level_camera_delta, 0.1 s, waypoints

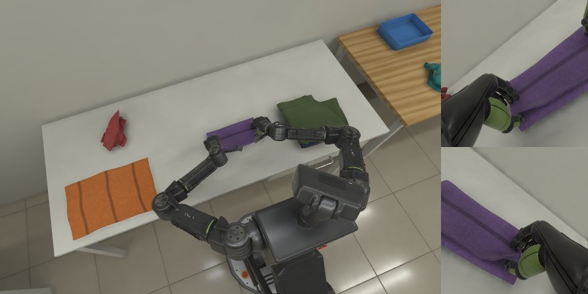R 154 1226 671, -13 99 9, -42 -14 90, 26, tips 15 26 125, 21 68 125, 4 67 126, -13 68 122, -28 70 110. L -45 1229 584, 2 99 16, 30 15 -94, 27, tips 15 -26 124, 21 -67 125, 4 -68 125, -13 -68 121, -27 -70 109. Base. Camera 2066, -2 90 43, 100 2 0

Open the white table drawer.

R509500478489500495501t500500500i500500500m500500500r500500500l500500500 L509500478489500496501t500500500i500500500m500500500l500500500 B500501500
